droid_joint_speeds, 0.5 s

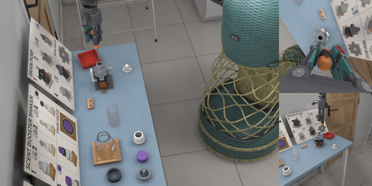R joints 136 46 52 88 -62 -85 -162, 797 -350 255, 7 1 -100, 24 -97 1, 31. Torso joints 486. Camera 1584 916 1433, -43 -53 -73, -73 68 -6

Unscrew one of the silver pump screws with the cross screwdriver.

[0.13, -0.12, -0.24, -0.03, 0.08, 0.03, 1.49, 1.00, 0.000]
